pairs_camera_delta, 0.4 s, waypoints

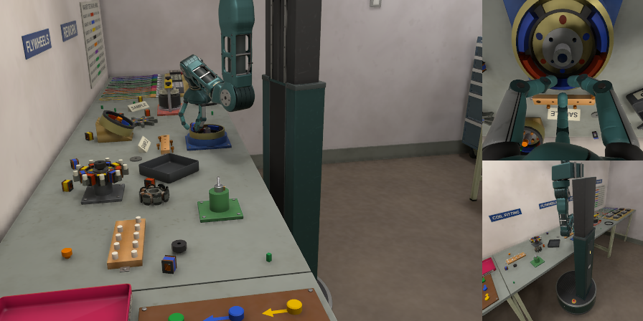R -176 -129 1745, -12 94 32, -35 26 -90, 25, tips 0 -19 152, 16 9 152, -21 12 152. Base. Camera 1321, -2 -94 -34

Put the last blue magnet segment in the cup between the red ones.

position x=-1 y=-4 z=-2 grip=+6 thumb thumb_x=+0 thumb_y=-4 thumb_z=+0 index index_x=+5 index_y=+3 index_z=+0 middle middle_x=+0 middle_y=-1 middle_z=+1
